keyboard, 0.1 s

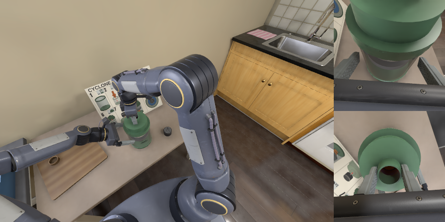R -161 530 404, 0 100 0, 20 0 -98, 43. L -210 636 378, 72 57 39, 47 0 -88, 110. Base. Camera 748, 0 76 65, 100 0 0

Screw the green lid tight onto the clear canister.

R> z13
